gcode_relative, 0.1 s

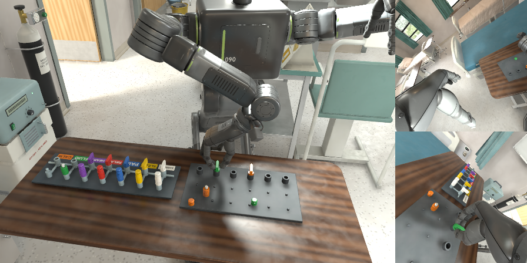R 411 -124 914, 0 -1 -100, -24 -97 1, 11, tips 15 33 124, 24 58 125, 6 60 125, -10 40 66, -21 39 59. L 354 269 1225, 0 0 -100, -100 0 0, 96, tips 15 12 123, 21 -106 124, 4 -106 125, -13 -107 122, -28 -104 102. Base. Camera 1052 -239 1476, -82 8 -57, 9 100 0

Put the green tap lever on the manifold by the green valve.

T1 G91 G1 X-0.6 Y0.0 Z0.3 A0.0 B0.0 C0.0 S4.0
T1 M100 (thumb) 0.0 1.2 0.0
T1 M100 (index) 0.1 -2.2 0.2
T1 M100 (middle) 0.0 -1.5 0.0
